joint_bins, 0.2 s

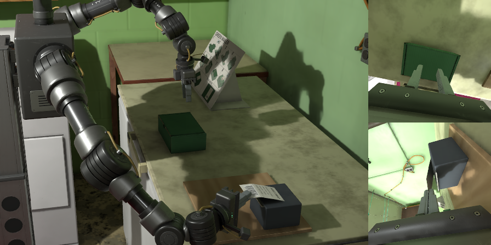R joints 28 66 -68 47 53 55 13, 556 -609 111, 82 58 -1, -1 0 -100, 0. L joints 116 -3 -122 86 -58 23 -1, 561 19 178, 7 0 -100, -1 -100 0, 36. Torso joints 836. Base. Camera 43 -1754 870, 25 88 -40, 96 -27 1

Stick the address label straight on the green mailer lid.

140 151 99 182 121 94 107 1 127 128 127 126 128 129 127 83 128 128 128 128
